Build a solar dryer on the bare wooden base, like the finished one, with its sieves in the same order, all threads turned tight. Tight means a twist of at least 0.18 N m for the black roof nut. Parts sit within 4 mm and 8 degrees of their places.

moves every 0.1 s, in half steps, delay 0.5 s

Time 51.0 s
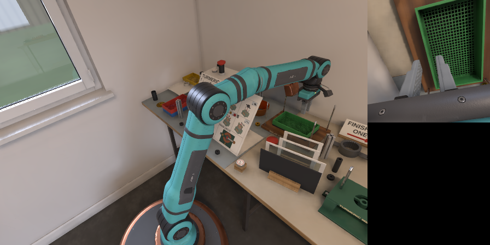C537 R629660458500600500419500442024

R373430557500532500500
R372432557502534501500
R373432558502536501500
R373432555502538501500
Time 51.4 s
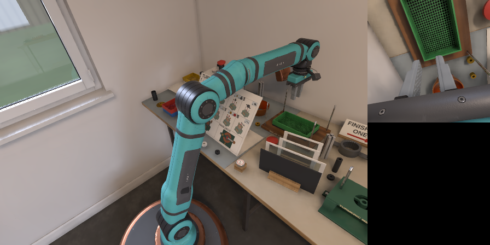C537 R613643465500600499412500453024

R374432555499538502500
R372434556500540502500
R371440558502540502500
R369442558502542500500
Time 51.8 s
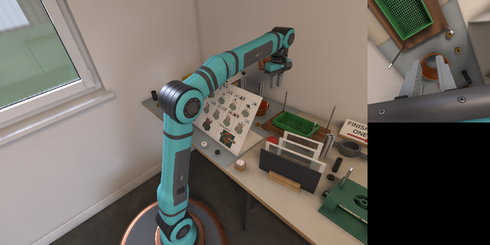C537 R591631476501600499404500471024

R365450558502542500500
R365458560500542500500
R362468560500540502500
R363476561502540502500
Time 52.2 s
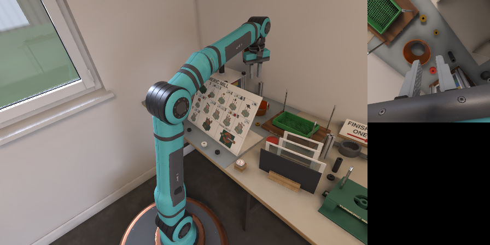C537 R568620486500600499400500495024

R362488560502540501500
R362500562503540501500
R361514562501540502500
R363528562501538502500
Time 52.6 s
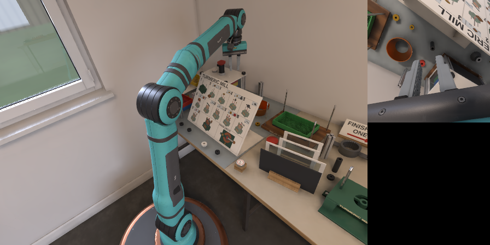C537 R545611497501600499402501521024

R366542559501538502500
R371556557501536502500
R379570554501534502500
R385582551501532502500
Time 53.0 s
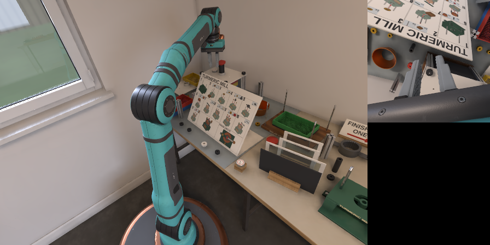C537 R520610508500600500410501544024

R400596544501528502500
R417606535500526500500
R440614525500522500500
R457616518501518501500
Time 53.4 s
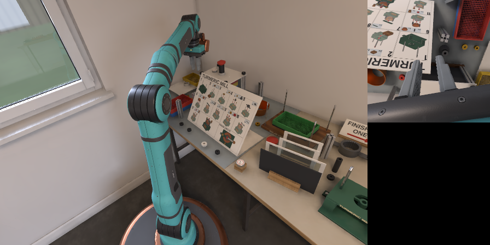C537 R497618519500600500423500563024

R474614510502512501500
R485610503
R493606500
R497598498
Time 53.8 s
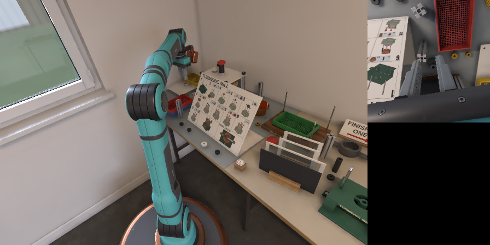C537 R480635527500600499435501576024

R500578497
R500552497
R500526497
hold
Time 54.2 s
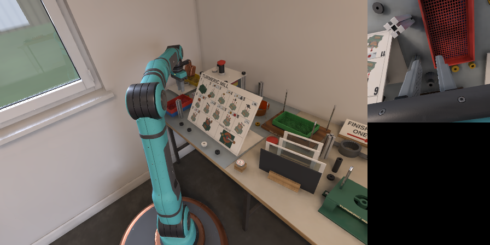C537 R475656529500600500440500580024

hold
hold
hold
hold
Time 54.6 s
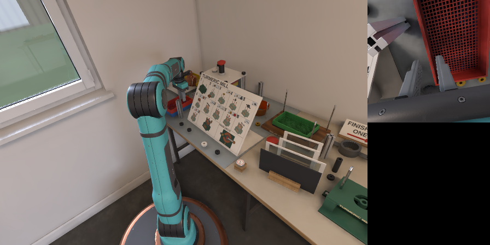C537 R475669529500600500440500580024

R500496497
R501496496
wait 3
R500508500
R500520500
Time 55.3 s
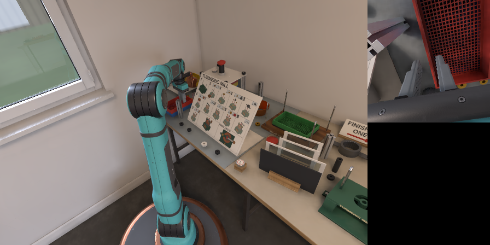C537 R475670529500600500440500580024

R500536500
R498544499
R498540499
R500530497
R501514498
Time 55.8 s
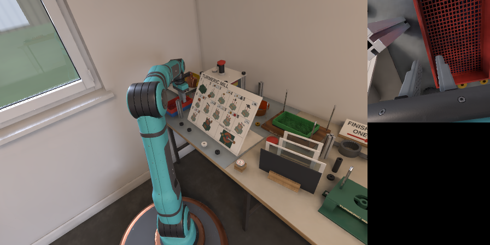C537 R475671529500600500440500580024

R500504497
hold
R500498497500498500494
hold
